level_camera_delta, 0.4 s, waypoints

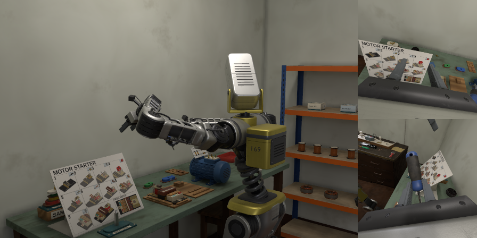R -43 404 1943, -55 32 -77, -81 -42 41, 25. L -238 295 1737, -60 61 51, 65 0 76, 56. Base. Camera 717, 0 14 99, 100 0 0

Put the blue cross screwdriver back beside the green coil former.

R499500500500500500475 L499500499 B510500540
